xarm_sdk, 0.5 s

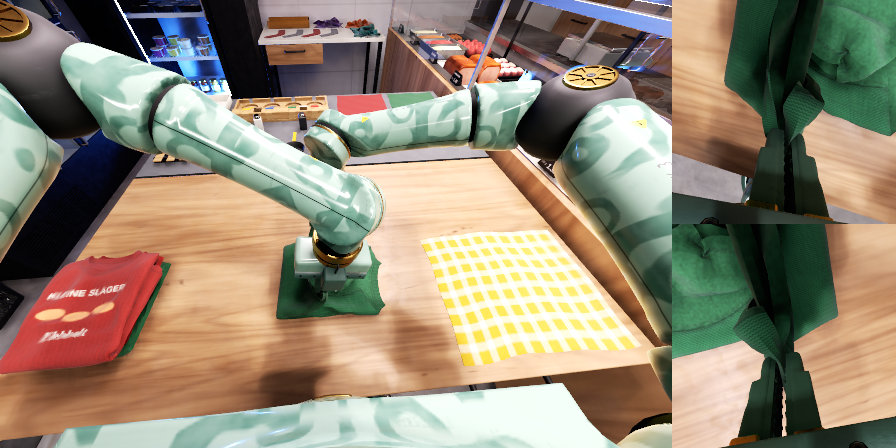R 481 18 945, 1 20 -98, 1 98 20, 5. L 318 8 954, -2 20 -98, 1 -98 -20, 3. Base. Head -4 52. Camera 147 -6 1352, 62 -4 -78, -7 -100 0
right.set_servo_cartesian([481.2, 18.4, 945.2, 168.5, 0.3, 179.5])
right.set_gripper_position(39)
left.set_servo_cartesian([317.8, 8.0, 954.4, -168.7, 1.2, 1.0])
left.set_gripper_position(25)
base.move(0.0, 0.0, 0.0)
head.move(-4.1, 51.6)

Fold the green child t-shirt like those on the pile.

right.set_servo_cartesian([480.2, -19.7, 911.7, 164.2, 0.4, 179.5])
right.set_gripper_position(35)
left.set_servo_cartesian([316.5, -32.4, 916.9, -165.1, 0.6, 0.7])
left.set_gripper_position(0)
base.move(0.0, 0.1, 0.0)
